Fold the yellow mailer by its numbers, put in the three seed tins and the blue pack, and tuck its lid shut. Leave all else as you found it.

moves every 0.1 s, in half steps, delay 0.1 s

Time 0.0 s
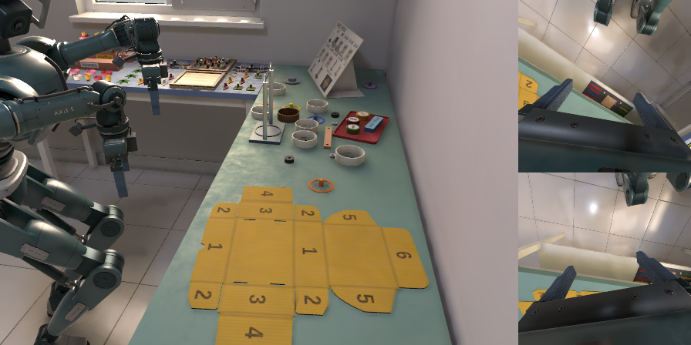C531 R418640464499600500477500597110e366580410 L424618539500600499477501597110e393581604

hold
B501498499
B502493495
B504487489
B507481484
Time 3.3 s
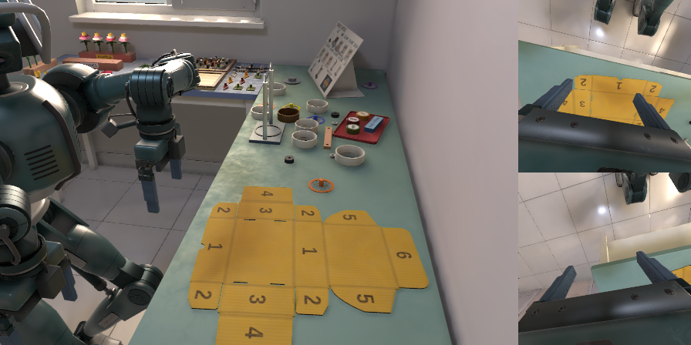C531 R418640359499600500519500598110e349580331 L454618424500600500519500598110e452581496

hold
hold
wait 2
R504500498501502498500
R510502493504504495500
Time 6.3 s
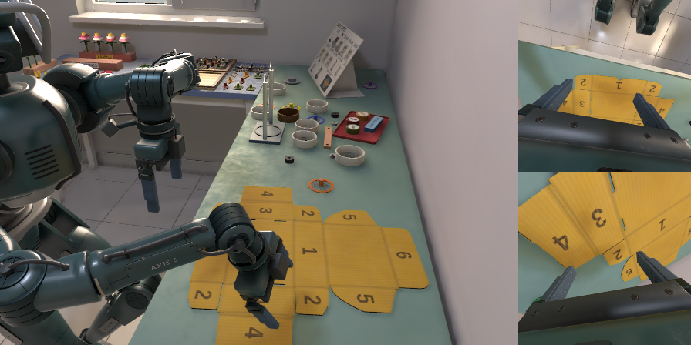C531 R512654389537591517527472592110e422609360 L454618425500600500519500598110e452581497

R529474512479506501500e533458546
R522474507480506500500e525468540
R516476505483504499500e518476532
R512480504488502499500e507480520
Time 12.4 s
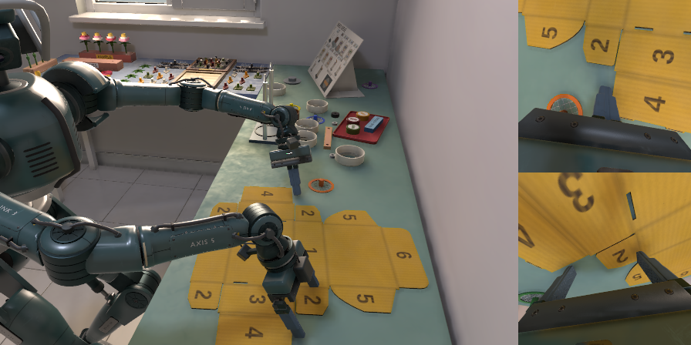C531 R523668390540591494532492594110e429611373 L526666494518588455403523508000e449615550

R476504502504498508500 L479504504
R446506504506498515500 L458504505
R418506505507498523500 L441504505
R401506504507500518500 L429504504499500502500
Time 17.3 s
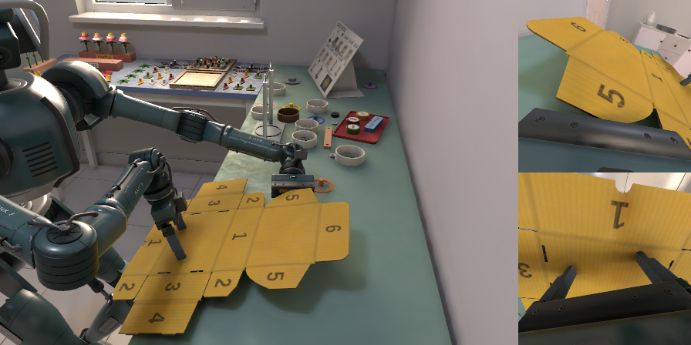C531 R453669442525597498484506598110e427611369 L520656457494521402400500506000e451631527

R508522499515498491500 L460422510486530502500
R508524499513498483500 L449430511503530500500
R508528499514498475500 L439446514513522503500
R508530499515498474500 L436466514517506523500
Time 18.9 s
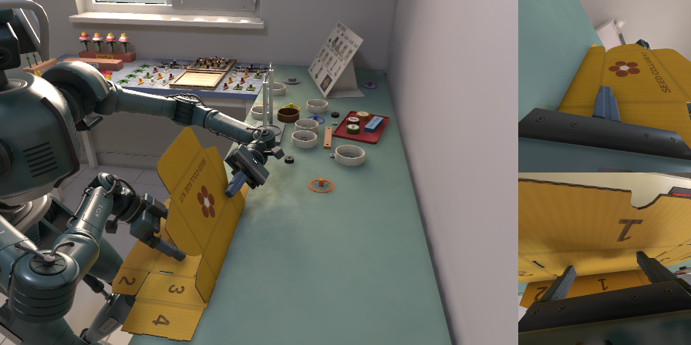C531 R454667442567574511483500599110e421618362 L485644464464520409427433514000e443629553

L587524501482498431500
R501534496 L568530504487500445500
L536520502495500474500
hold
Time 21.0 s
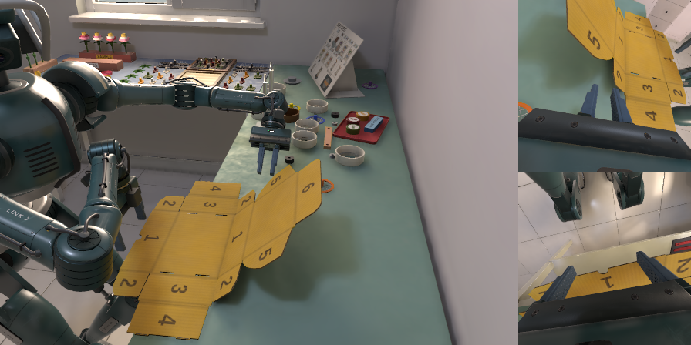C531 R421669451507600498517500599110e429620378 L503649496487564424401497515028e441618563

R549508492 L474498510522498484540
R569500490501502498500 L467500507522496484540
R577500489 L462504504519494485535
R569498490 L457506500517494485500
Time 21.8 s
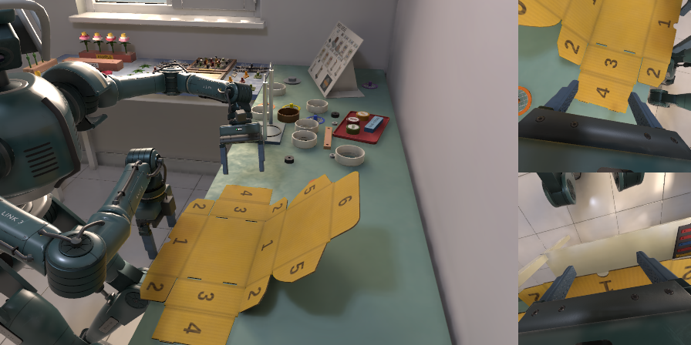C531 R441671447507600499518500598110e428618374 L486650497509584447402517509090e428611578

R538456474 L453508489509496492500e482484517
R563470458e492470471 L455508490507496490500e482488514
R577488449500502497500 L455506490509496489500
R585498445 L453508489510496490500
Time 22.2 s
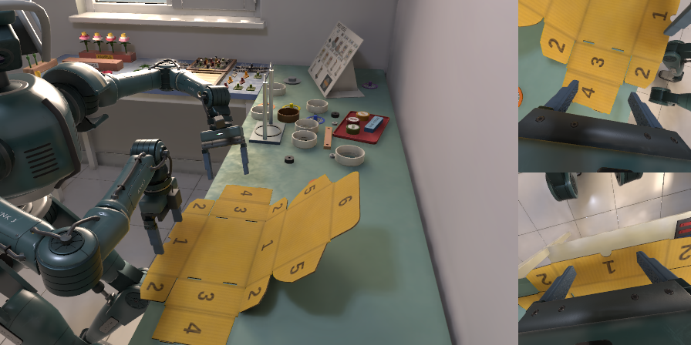C531 R451664441507600499519500598110e427613369 L476652494518587454403524508090e424609581

R585502445 L455510490509496492500
R585500445500500497500 L455508490507496490500
R584502446 L455508486507496490500
R576514450500500497500 L464512462506498495500
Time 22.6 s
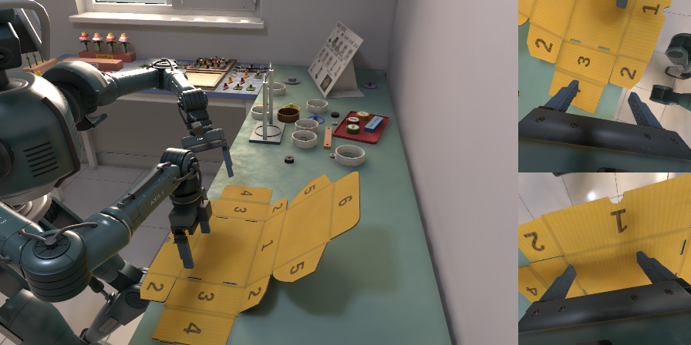C531 R469664428509600498519500598110e425612366 L466654492526588460405531506090e422609582

R563526460 L475516438
R537530475 L478516427
R512524494 L476514429e558520444
R500520500 L475516428
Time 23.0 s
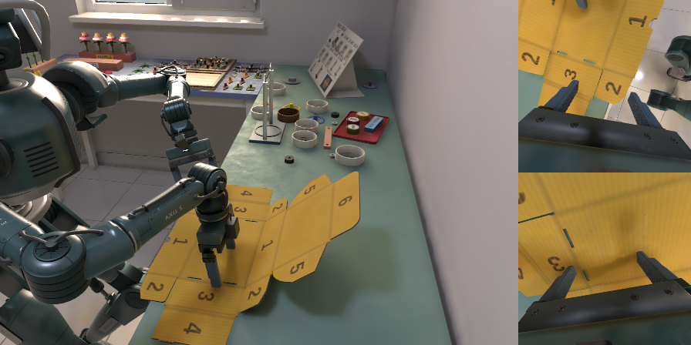C531 R480669421509600498519500598110e425613366 L461656481528588462406532506090e431613574

R499524502 L480514431
R497526500 L489510459
R497526500 L498504486
hold
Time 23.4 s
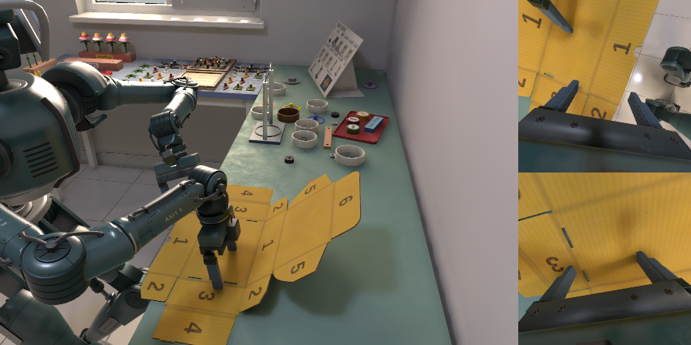C531 R481669421511599498519500598110e425614366 L457659467528588462406532506090e441617562

hold
hold
R497528500 L502516497
R497530500 L502532494
L502540494
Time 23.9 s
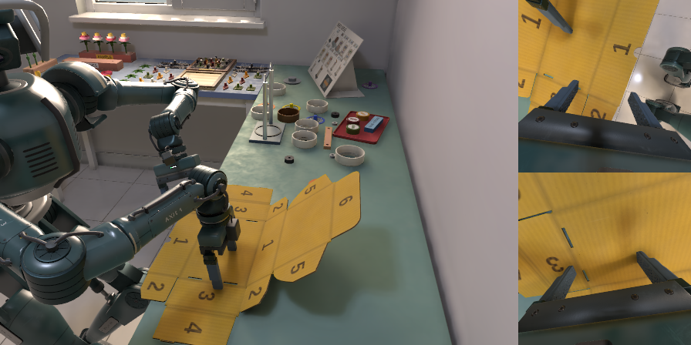C531 R481669421511599498519500598110e425614366 L457661467528588462406532506090e441619562

L505536494500502500500
L518520493501500498500
L529498492500498497500
L525478494498498496500
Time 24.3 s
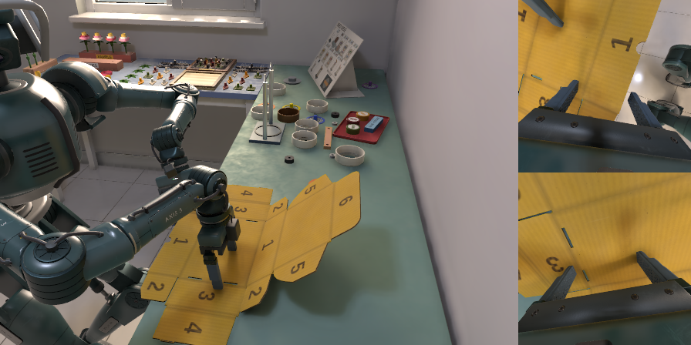C531 R481669421511599498519500598110e425614366 L458667466528588462406533506090e441622561

L515464497498500496500
L520452497
L528450494500498500500
L539454489504500505500
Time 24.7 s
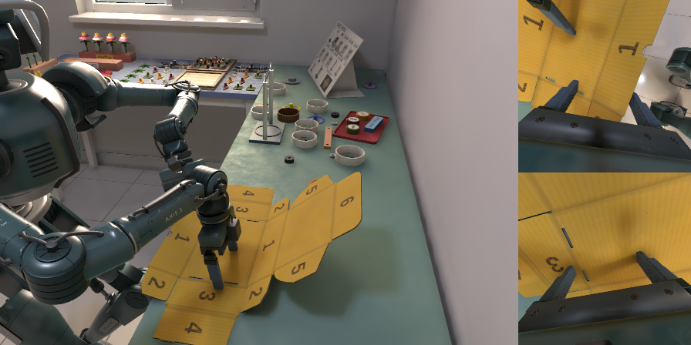C531 R481669421511599498520500598110e425614366 L462659465530587462406535506091e443617560

L547464485506504512500e524470473
L552488482507506520500
L553512477509508527500
L544536476512508530500
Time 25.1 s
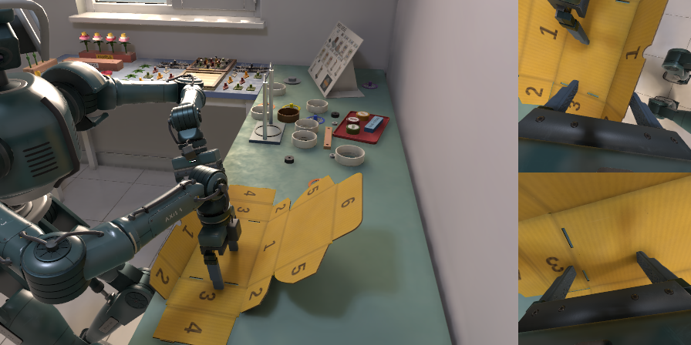C531 R482669421512599498521500598110e425614367 L471654462516592465403522512091e449614552

L533552480514508528500
L524556498510506520500
L517552518505504514500
L507546518
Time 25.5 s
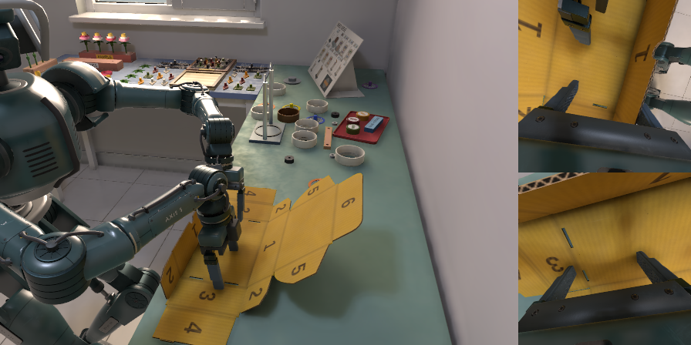C531 R481669421512599498521500598110e425614367 L476662460498596472402503519091e452616544

L501534508
L499528504
hold
hold
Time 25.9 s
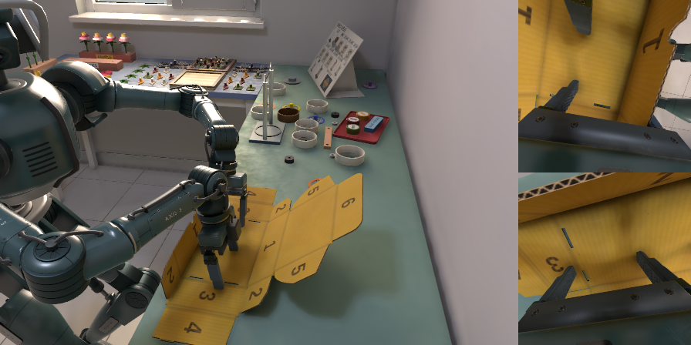C531 R481669421512599498521500598110e425614367 L477666461497596471402503519090e451618546

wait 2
R491500488500498503460 L500526503504500505493
R488470473502500504460 L502526504
R482452458507502500460 L502526504
R471456452511500496460 L500526503
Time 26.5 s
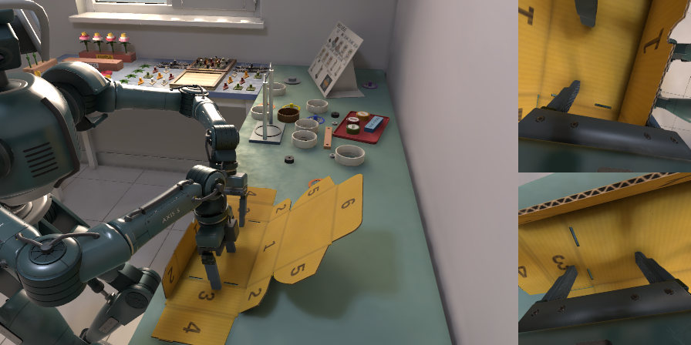C531 R480667418511599498521500598100e424613364 L477666461497596471402503520084e451618546

R460476447515500494460
R454492445518500493460
R451498445519500495460
R453498446519500495460
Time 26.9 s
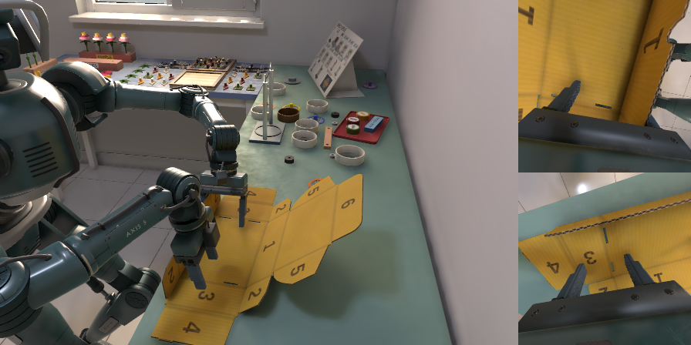C531 R470660405516598510521486597060e407613345 L477666461497596471402503520084e451618545

R453498446518500493460
R452500448519502492460
R445502457518500493463
R440508474514500495500
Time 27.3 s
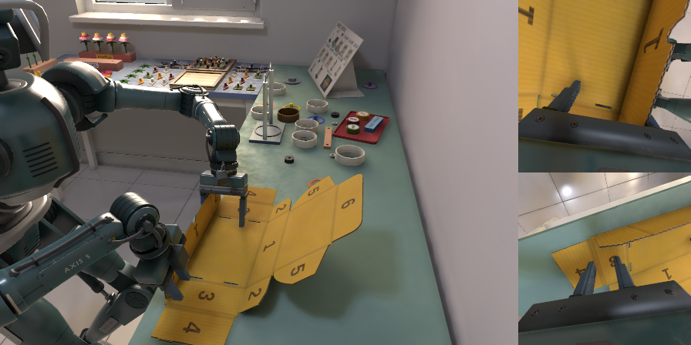C531 R459659393523594524521471594024e386613333 L477666461497596471402503520084e451618545

R441514505510500497500e437490480
R452520536e475498493
R480520558e522508507
R512514563
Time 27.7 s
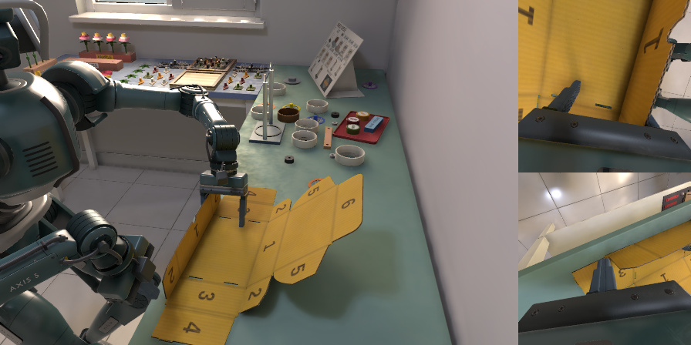C531 R447660395525592529520465592000e378612330 L477666461497596471402503520084e451618545

R543506533
R558502500
R565498494501498506500
R568496510501496511500 L499526504
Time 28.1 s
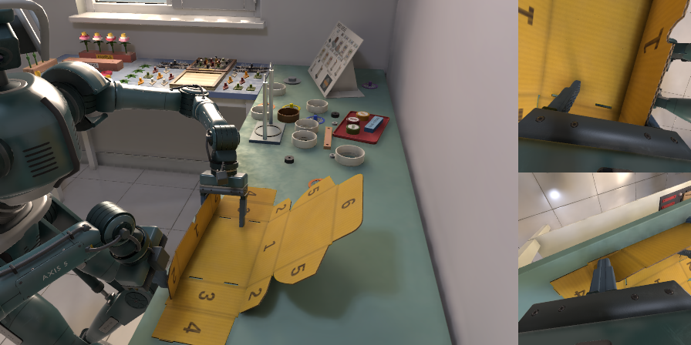C531 R456662402524593529520466592000e391615335 L478666461498596472402503519084e451618545

R563498533503494515500
R552498550503494515500
R535500560503496512500
R516502561501496511500
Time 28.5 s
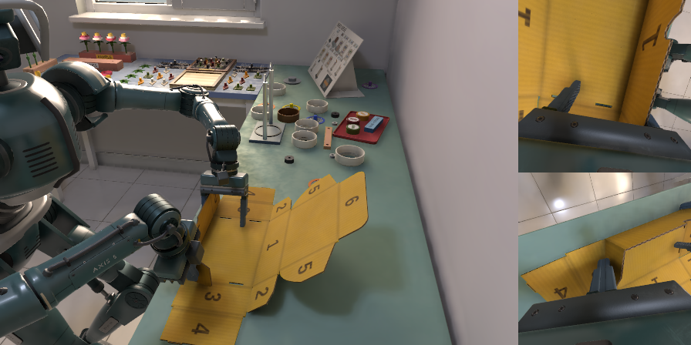C531 R468662410512594532520466592000e407617345 L478666461498596472402503519084e451618545

R499506557502498507500
R484510551
R476512537
R478510526
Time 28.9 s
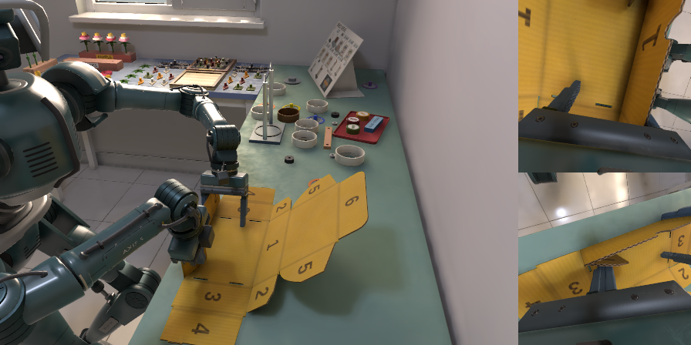C531 R466663422508594533520466592000e411618350 L478666461498596472402503519084e451618545

R483508515e500498500
R495504504
R518496476502500497500
R537490448507502490500
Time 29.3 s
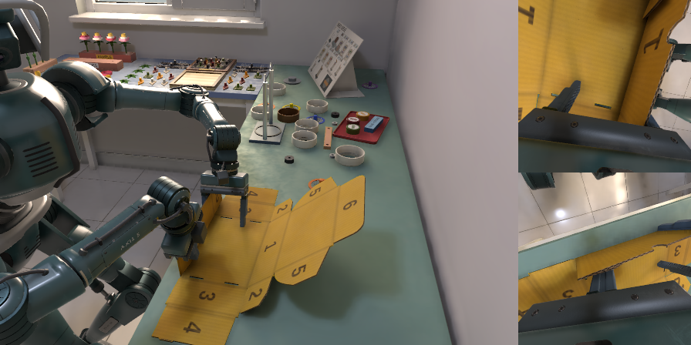C531 R464663424508594534520465592000e410618349 L478666461497596471402503520084e451618545

R529492419517506485500
R516496401525506481500
R525496395528504484500
R544496400527504488500
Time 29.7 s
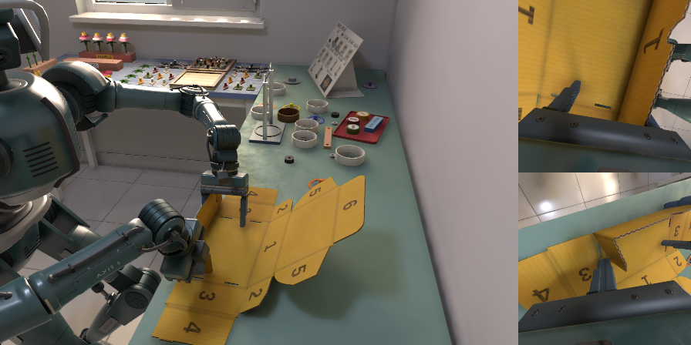C531 R469661405520587546518451585000e395619338 L478666461497596471402503520084e451618545

R554496403526502492500
R562496409523500493500
R583502435514500495500e548504527
R601510464506500499500e581498549
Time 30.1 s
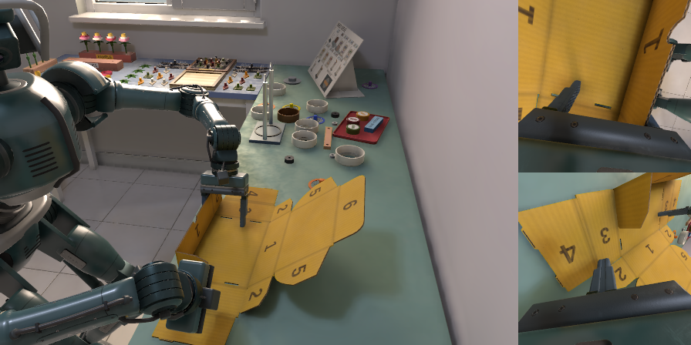C531 R482660384527575560516435574000e396621340 L478666461497596471402503520084e451618545

R602510485
R594512496496500502500
R581510517494500501500
R558508560
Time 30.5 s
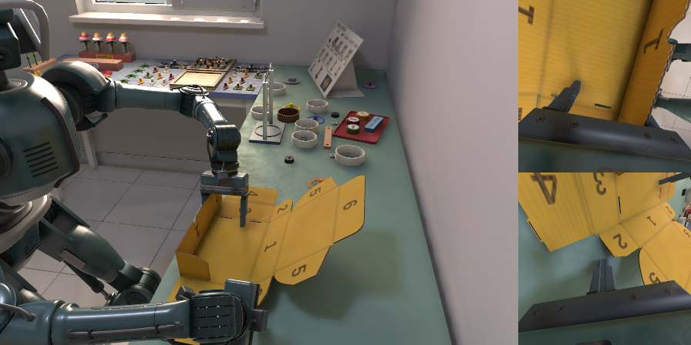C531 R500662381526575561516434573000e412620351 L478666461497596471402503520084e451618545

R527500579495504496500
R486484560495506494500
R450472529496508492500e440502434
R421476520498506493500e420498423
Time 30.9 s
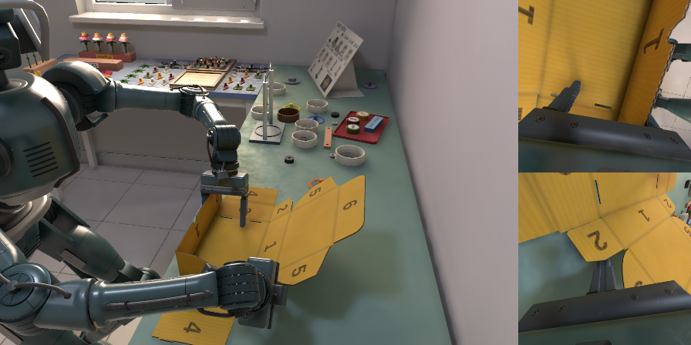C531 R504660393531575558516436575000e412620351 L478666461497596471402503519083e451618545

R405488528496504495500
R421504550487504500500
R452510569478502503500
R489512577465502506500
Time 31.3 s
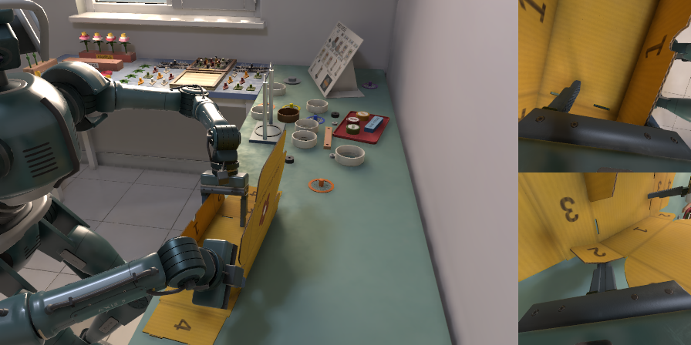C531 R488657401536578551518441579000e402619342 L478666461497596471402503520084e451618545

R519518570454502507500
R534528567453498509500
R542532547457500510500
R538532526470500507500
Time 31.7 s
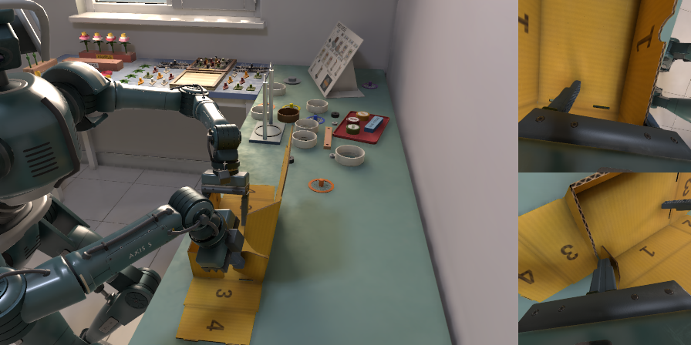C531 R492661415532591525520468592000e418614356 L479666462498596472402503518084e451618545

R527526514482500504500
R516520505
R506508499
R482480484497500500500
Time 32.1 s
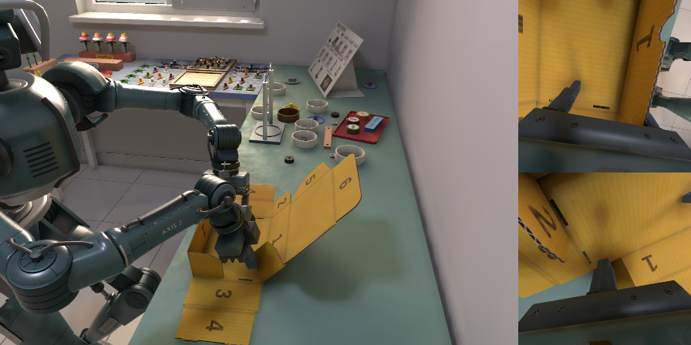C531 R496665418530594514521479596000e423614362 L479666462498596473402503519084e451618545

R459454468e475470458
R456444456498498503500
R465450448498494506500
R481460453504474501500
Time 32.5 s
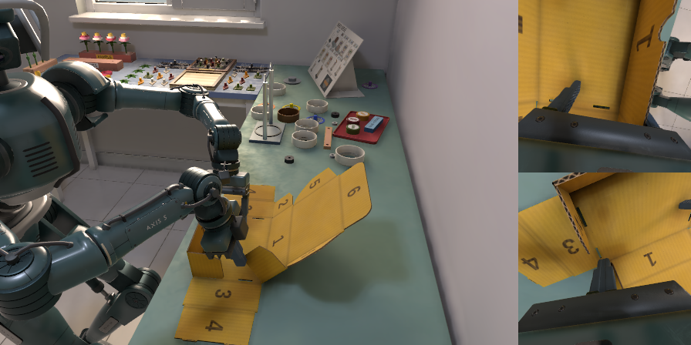C531 R489657411529595512521481596000e418609355 L479666462498596473402503519084e451617545

R494468462514450495500
R499472469519440495500
R502472474519438495540
R510474487520438493540
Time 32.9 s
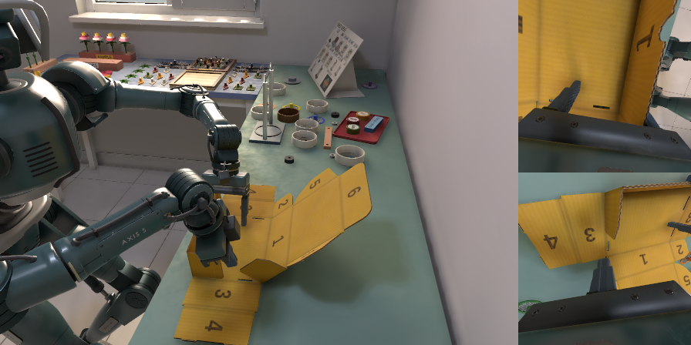C531 R487648402524592532485471594000e410609347 L479666462498596473402503519084e451617545

R516480499520438493540
R520484510518438493540
R523486515518438493540
R525486517519440492540
